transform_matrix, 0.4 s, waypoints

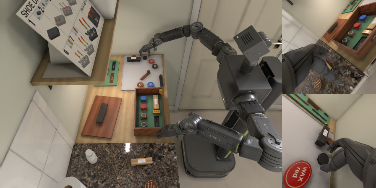R 590 -538 35, 5 -1 -100, 97 -22 5, 49, tips 12 8 105, 20 70 106, 5 70 106, -8 34 56, -18 33 50. L 468 283 191, 0 0 -100, -97 25 0, 81, tips 13 10 103, 18 -89 104, 3 -90 105, -11 -90 102, -24 -88 86. Base. Camera 576 732 1088, 3 -63 -78, -100 -1 -3
right matrix: 0.218 0.975 0.051 0.590 0.976 -0.218 -0.012 -0.538 -0.001 0.052 -0.999 0.035; gripper: 0.049; thumb: 0.012 0.008 0.105; index: 0.020 0.070 0.106; middle: 0.005 0.070 0.106; ring: -0.008 0.034 0.056; little: -0.018 0.033 0.050
left matrix: -0.249 -0.968 -0.004 0.468 -0.968 0.249 0.001 0.283 0.000 0.004 -1.000 0.191; gripper: 0.081; thumb: 0.013 0.010 0.103; index: 0.018 -0.089 0.104; middle: 0.003 -0.090 0.105; ring: -0.011 -0.090 0.102; little: -0.024 -0.088 0.086
base: 0.000 0.000 0.000

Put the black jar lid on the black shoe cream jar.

right matrix: 0.224 0.973 0.056 0.591 0.975 -0.224 -0.014 -0.537 -0.001 0.058 -0.998 0.017; gripper: 0.033; thumb: 0.012 0.018 0.105; index: 0.020 0.060 0.106; middle: 0.005 0.065 0.106; little: -0.017 0.032 0.050
left matrix: -0.249 -0.968 -0.004 0.468 -0.968 0.249 0.000 0.283 0.001 0.004 -1.000 0.191
